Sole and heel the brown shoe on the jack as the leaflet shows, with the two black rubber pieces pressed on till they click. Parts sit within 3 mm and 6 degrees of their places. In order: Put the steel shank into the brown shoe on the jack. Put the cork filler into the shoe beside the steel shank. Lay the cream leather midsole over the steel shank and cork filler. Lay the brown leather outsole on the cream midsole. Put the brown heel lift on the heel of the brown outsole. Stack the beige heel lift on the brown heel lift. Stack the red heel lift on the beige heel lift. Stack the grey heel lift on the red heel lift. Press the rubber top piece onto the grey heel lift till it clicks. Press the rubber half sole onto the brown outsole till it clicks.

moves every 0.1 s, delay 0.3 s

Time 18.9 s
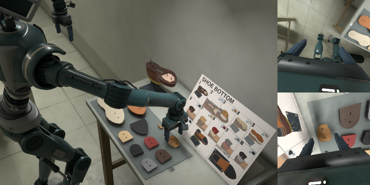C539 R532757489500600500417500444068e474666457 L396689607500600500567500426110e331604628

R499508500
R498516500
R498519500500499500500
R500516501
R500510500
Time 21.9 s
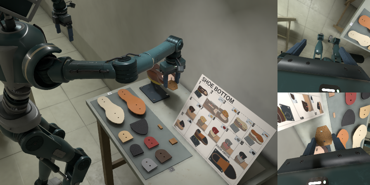C539 R530713536500600500413500451053e481653476 L396689607500600500567500426110e331604628

R500509521501500500500
R500505508
hold
hold
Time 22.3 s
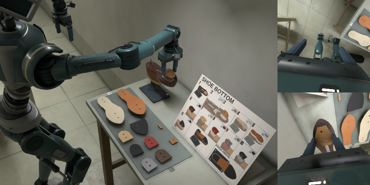C539 R530714556500600499412500452053e483652497 L396690607500600500567500426110e331604628

hold
R500500500
hold
R500502500
R499505501
R499506501
R500506500
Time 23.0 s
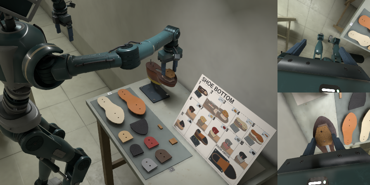C539 R530715557500600500412500452053e483653499 L396689607500600500567500426110e331604628

R500506500
R500507500
R500506500
R500506500
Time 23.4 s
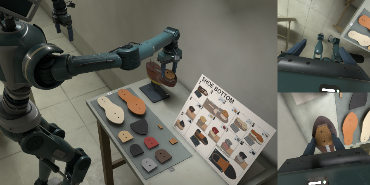C539 R530717557500600500412500452053e483654499 L396689607500600500567500426110e331604628

R500505500
R500504500
hold
hold
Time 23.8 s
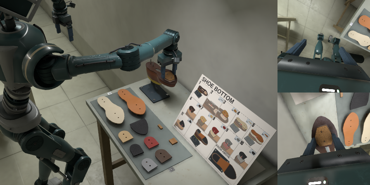C539 R529720557500600500412500452053e483655499 L396689607500600500567500426110e331604628

hold
R500500500500500500510
R500500500500500500509
hold
hold
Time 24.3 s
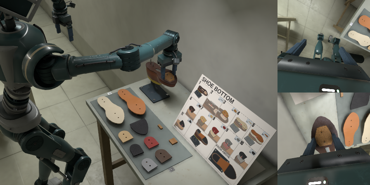C539 R529721557500600500412500452053e483656499 L396689607500600500567500426110e331604628

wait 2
R499490500500500500516e499492499
R496480500
R481479500
R464487499500499500500
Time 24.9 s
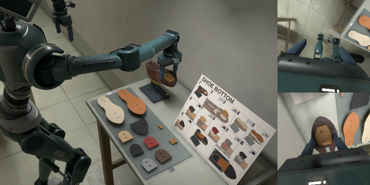C539 R529721557500600500412500452062e483656499 L396689607500600500567500426110e331604628

R447495499
R437502499500499500500
R433510499500498501500
R434516499500498501500e498498486
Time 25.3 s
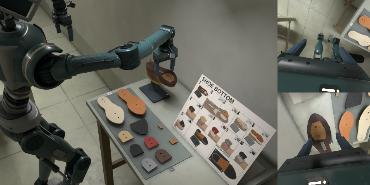C539 R522714557500600500412500452078e483651493 L396690607500600500567500426110e331604628

R435522499
R437526500500499501500
R439531500500498501500
R441536500
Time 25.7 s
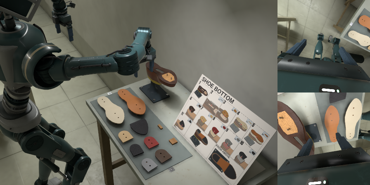C539 R495717557500600500414500450078e482649484 L396690607500600500567500426110e331604628

R445540499500498501500
R448543499
R454547500500499500500e502520532
R461547500500499500500e501523531
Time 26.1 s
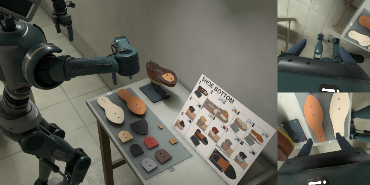C539 R469729557500600500414500448078e483652487 L396689607500600500567500426110e331604628

R475540500e500521523
R486530500e498517515
R495516500
hold
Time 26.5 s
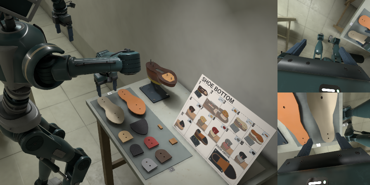C539 R450749557501600500416500446078e484660499 L396689607500600500567500426110e331604628

hold
R500500500
R500501501
R502507501
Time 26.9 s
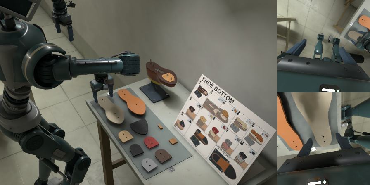C539 R446757557500600500416500446078e483665503 L396689607500600500567500426110e331604628

R503514501
R502517501
R501516501
R500510500
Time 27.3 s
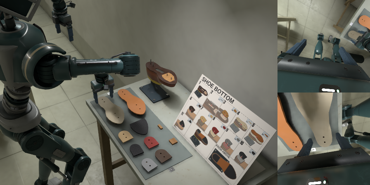C539 R447759557500600500416500446078e483666503 L396689607500600500567500426110e331604628

hold
hold
hold
R500500500500500500478
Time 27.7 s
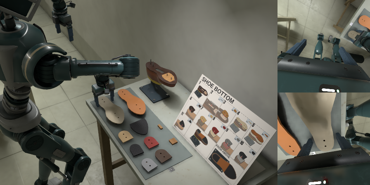C539 R447764557500600500416500446078e483669505 L396689607500600500567500426110e331604628

hold
hold
hold
hold
hold
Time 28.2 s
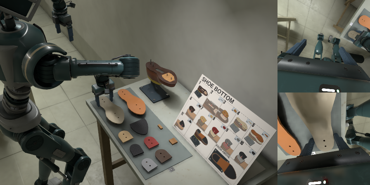C539 R447764557500600500416500446064e483670505 L396689607500600500567500426110e331604628

R501493500
R502481501500500501490
R509466504
R519453508e501469488
R529447512
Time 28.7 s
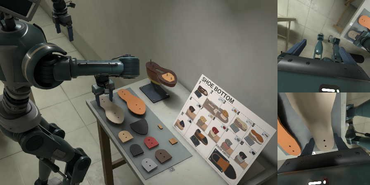C539 R447763557500600500416500446063e483669504 L396690607500600500567500426110e331604628

R535447516
R541450518
R545454520500500499500
R549458521
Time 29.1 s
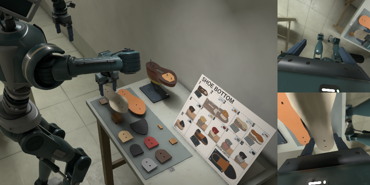C539 R454745560499600500416500446063e483658499 L395690607500600500567500426110e331604628

R551463522
R554468524
R557473526e497494526
R557481525e496497531
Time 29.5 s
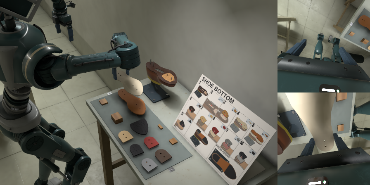C539 R473726568499600500416500446063e483651497 L396689607500600500567500426110e331604628

R558490525e494502537
R550499522e493509537
R537507516
R521509509
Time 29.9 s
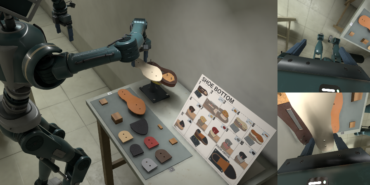C539 R496714579499600500416499446063e481648506 L396689607500600500567500426110e331604628

R510506503
hold
R500500500
hold
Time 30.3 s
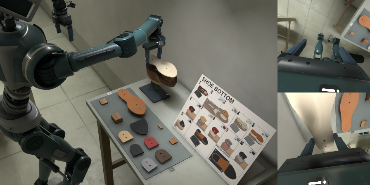C539 R512715585499600500416499446063e479652519 L396690607500600500567500426110e331604628

R500501500
R500503500
R500505500
R500506500
R500506500
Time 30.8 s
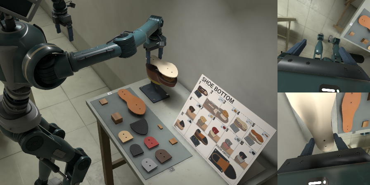C539 R513716586500600500416500446063e479653519 L396689607500600500567500426110e331604628

R500506500
R500506500
R500506500
R500506500
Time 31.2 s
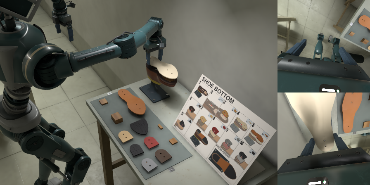C539 R513718586500600500416500446063e479654519 L396689607500600500567500426110e331604628

R500506500
R500506500
R500505500
R500505500
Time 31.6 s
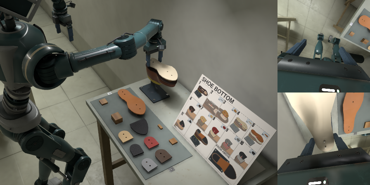C539 R513721586500600500416500446063e479655519 L396689607500600500567500426110e331604628

R500506500
R500506500
R500506500
R500505500
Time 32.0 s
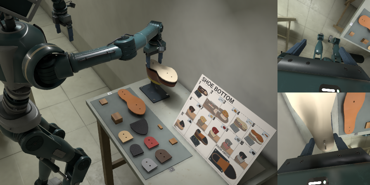C539 R513723586500600500416500446063e479656520 L396689607500600500567500426110e331604628

R500505500
hold
R500503500
hold
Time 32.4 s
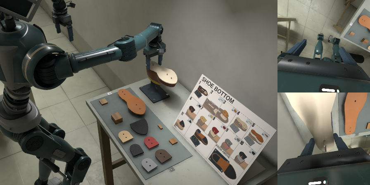C539 R513725586500600500416500446063e479658520 L396689607500600500567500426110e331604628

hold
R500500500
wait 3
R500500500500500500515
hold
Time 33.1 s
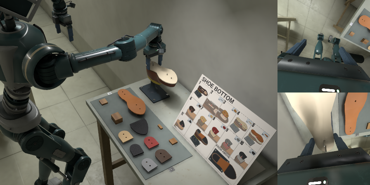C539 R513726586500600500416500446063e479658520 L396690607500600500567500426110e331604628

hold
hold
R500497500
R501487499
R499477499
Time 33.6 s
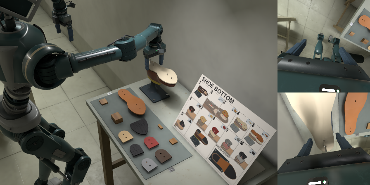C539 R513726586500600500416500446078e479658520 L396689607500600500567500426110e331604628

R496471499
R487473496
R472481490
R457493485
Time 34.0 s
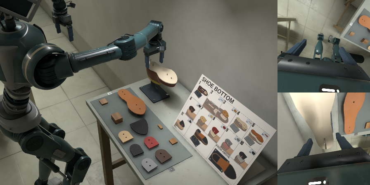C539 R513721586500600500416500446078e479655519 L396689607500600500567500426110e331604628

R447506482
R445520482
R450535484e503504485
R459547487
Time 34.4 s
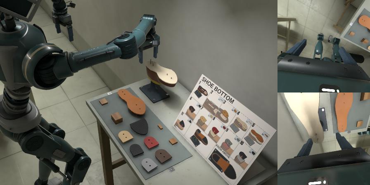C539 R502713582500600500416500446078e481649510 L396689607500600500567500426110e331604628

R468554490
R477558492
R485559495500499501500
R491555497
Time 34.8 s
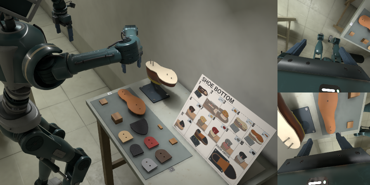C539 R482726576501600500416501446078e482651503 L395690607500600500567500426110e331604628

R496541499
R499526500
R500512500
hold
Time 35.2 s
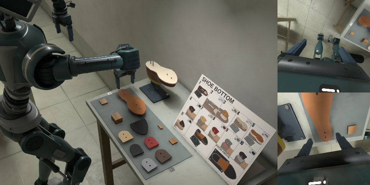C539 R474750573500600500416500446078e483662506 L396689607500600500567500426110e331604628

hold
hold
R501507500
R501515500500501500500
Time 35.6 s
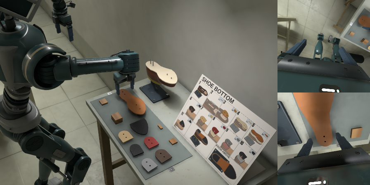C539 R474757573500600500416500446078e483666508 L396689607500600500567500426110e331604628

R500519499
R500516500e498507507
R500510500e499501504
R500504500e500499501
hold
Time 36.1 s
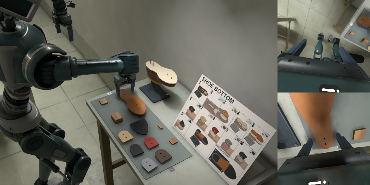C539 R474761573500600500416500446078e482668509 L396689607500600500567500426110e331604628

hold
R500499500500500500478
hold
hold
